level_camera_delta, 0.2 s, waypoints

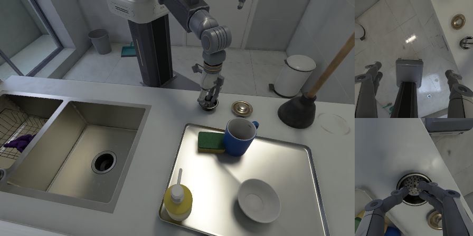R 100 489 474, 1 100 0, 67 0 74, 20, tips 0 -19 143, 12 17 145, -12 18 145. L 266 234 752, 0 100 0, -68 0 -73, 126, tips 0 75 145, 12 -74 147, -12 -74 147. Camera 679, -3 78 62, 100 4 0

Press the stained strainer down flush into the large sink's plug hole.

R499501500500500500524t500487502i500515502m500508501 L500500500
